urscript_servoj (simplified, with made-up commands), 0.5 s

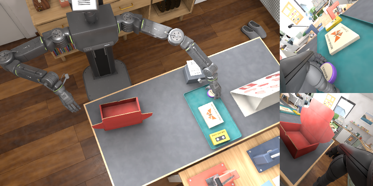R joints 84 82 -77 135 72 -54 46, 445 -220 161, 9 21 -97, 95 28 15, 79, tips 12 -7 104, 18 84 106, 4 85 106, -10 86 102, -23 85 87. L joints 87 61 -112 37 117 -37 -11, 581 637 17, 0 0 -100, -94 -34 0, 76, tips 13 5 104, 17 -83 105, 3 -84 105, -10 -84 102, -23 -84 88. Torso joints 688. Base. Camera 961 -17 1440, -34 13 -93, 29 96 3
right: servoj([1.4704, 1.4328, -1.3514, 2.3553, 1.2515, -0.9412, 0.8001])
right: rq_move(4)
right: set_thumb([0.012, -0.007, 0.104])
right: set_index([0.018, 0.084, 0.106])
right: set_middle([0.004, 0.085, 0.106])
right: set_ring([-0.010, 0.086, 0.102])
right: set_little([-0.023, 0.085, 0.087])
left: servoj([1.5102, 1.0597, -1.9591, 0.6386, 2.0368, -0.6450, -0.1930])
left: rq_move(14)
left: set_thumb([0.013, 0.005, 0.104])
left: set_index([0.017, -0.083, 0.105])
left: set_middle([0.003, -0.084, 0.105])
left: set_ring([-0.010, -0.084, 0.102])
left: set_little([-0.023, -0.084, 0.088])
set_torso([0.688])
set_base([0.000, 0.000, 0.0000])

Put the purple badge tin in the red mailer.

right: set_index([0.018, 0.085, 0.106])
right: set_middle([0.003, 0.086, 0.106])
right: set_little([-0.023, 0.085, 0.088])
left: rq_move(93)
left: set_thumb([0.013, -0.011, 0.104])
left: set_index([0.017, -0.069, 0.105])
left: set_middle([0.003, -0.073, 0.105])
left: set_ring([-0.010, -0.068, 0.102])
left: set_little([-0.023, -0.070, 0.092])
set_base([0.000, 0.000, 0.0003])
